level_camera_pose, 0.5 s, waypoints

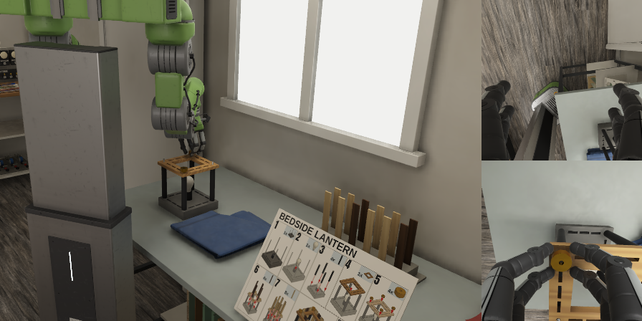R -173 621 1806, 0 100 0, 71 0 -70, 20, tips 19 -18 146, 18 18 146, -18 18 147, -18 -18 146. L -668 485 1903, 1 100 0, 85 0 52, 126, tips 18 74 147, 18 -74 147, -18 -74 147, -18 74 147. Base. Camera 826, 1 34 94, 100 -4 0
R457655701500600500571500430020t500500500i500500500m500500500r500500500 L333621726501600500585500552126t500500500i500500500m500500500r500500500 B500500500

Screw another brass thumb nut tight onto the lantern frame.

R457655701500600500600500502007t500508500i500494500m500492500r500506500
